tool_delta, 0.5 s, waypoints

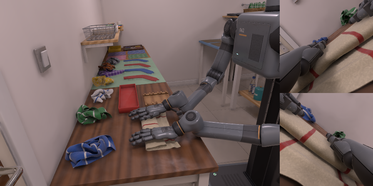R -4 557 825, -43 90 -4, -90 -43 -7, 26, tips 58 103 74, 33 140 101, 6 153 101, -22 144 97. L 9 557 643, -44 90 -3, 90 44 7, 28, tips 58 -103 74, 33 -142 96, 6 -153 102, -22 -144 97. Base. Camera 1325, -3 41 91, 100 8 0

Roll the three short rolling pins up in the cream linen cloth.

R500501501500500500501t500500500i500502497m500500500r500499501 L500500501500500500499t501500500i500500500r500500500 B500500500
